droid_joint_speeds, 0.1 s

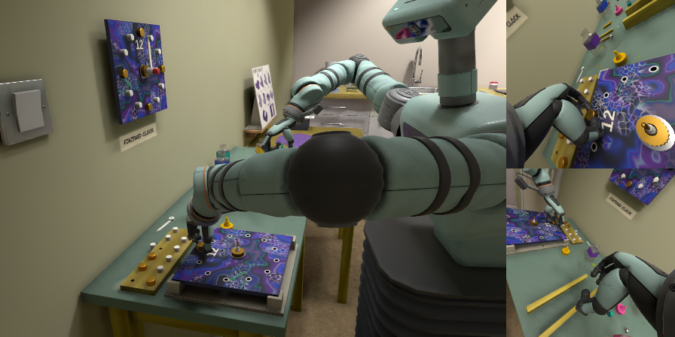R joints 109 103 -93 140 -110 50 -137, 417 -208 138, -8 25 -97, 96 29 0, 16, tips 13 19 90, 14 60 91, 5 36 62. L joints 101 58 -98 98 96 -37 28, 572 96 30, 0 0 -100, -67 74 0, 6, tips 15 -25 90, 15 -51 92, 5 -37 53. Torso joints 186. Base. Camera 399 702 430, 9 -94 -34, -100 -10 -1

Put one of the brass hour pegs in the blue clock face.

[0.00, 0.01, 0.00, 0.01, 0.00, 0.00, 0.00, 0.80, 0.000, 0.000, 0.000, 0.000, 0.000, 0.000, 0.000, 0.000, 0.000, 0.02, 0.03, 0.01, 0.03, 0.04, -0.03, -0.01, 0.97, -0.005, 0.040, 0.015, -0.009, -0.045, 0.020, 0.000, 0.009, 0.000, 0.000, 0.000, 0.000, 0.00]
